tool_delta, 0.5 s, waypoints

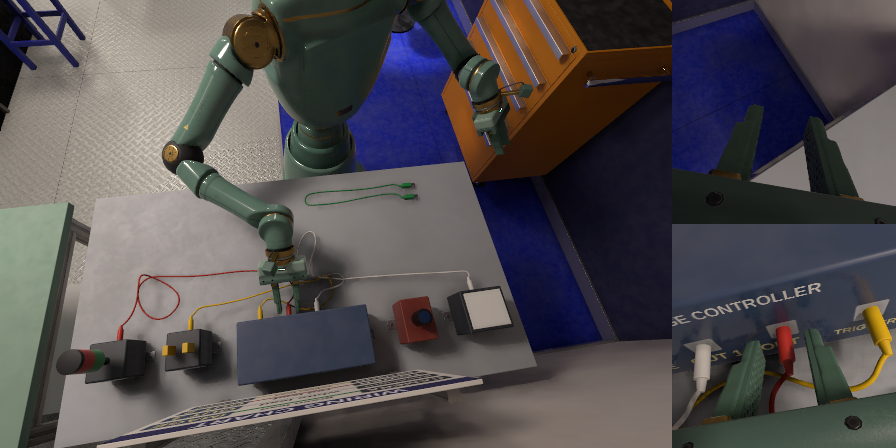R -83 786 111, 12 58 -81, -99 1 -14, 33. L 491 686 535, 57 70 -44, -56 -7 -83, 33. Base. Camera 840, 4 92 39, 100 -4 0

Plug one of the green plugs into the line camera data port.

R510469425497474501500 L468538501492461496500 B500500500
